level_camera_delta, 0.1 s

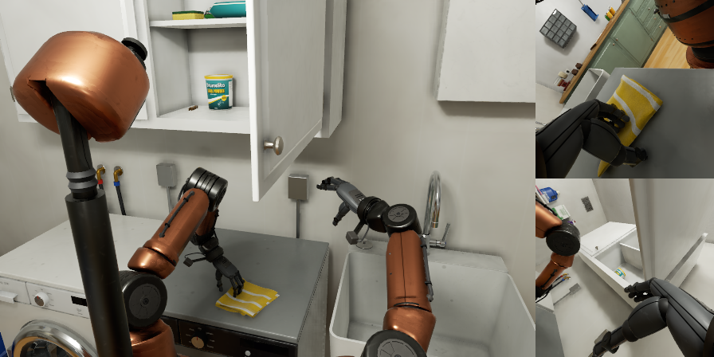R 146 382 883, -43 58 69, -32 -81 48, 81, tips 13 -11 103, 18 89 104, 3 89 106, -11 90 102. L -143 766 1061, 3 100 0, -86 3 51, 46, tips 13 -9 105, 18 -68 105, 3 -67 105, -11 -66 102. Camera 1629, -1 33 94, 100 2 0

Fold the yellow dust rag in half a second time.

R500500501t500500500i500501500m500500500r500500500 L499503500500500501492t500496500i500505500m500505500r500505500
